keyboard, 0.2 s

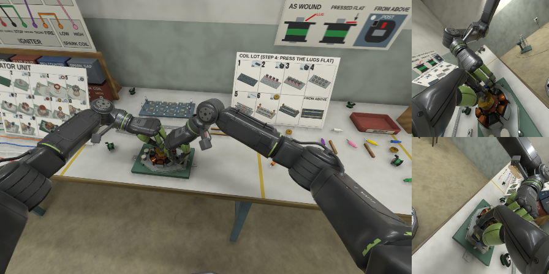R -91 513 389, -1 100 0, -100 -1 -4, 0, tips 28 49 118, 24 54 124, 7 57 124, -10 43 56, -22 42 51. L -152 493 425, 43 90 -5, -90 43 11, 0, tips 15 -48 123, 25 -50 126, 6 -48 124, -10 -42 58, -21 -41 53. Base. Head -6 46. Camera 1375, 0 72 70, 100 0 0

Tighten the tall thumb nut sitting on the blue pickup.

R> z8 thumb -3 -26 11 index 3 21 6 middle 1 19 6 ring 0 -2 7 little 1 -1 3 L> thumb 0 2 0 ring 1 0 1 little 0 0 1
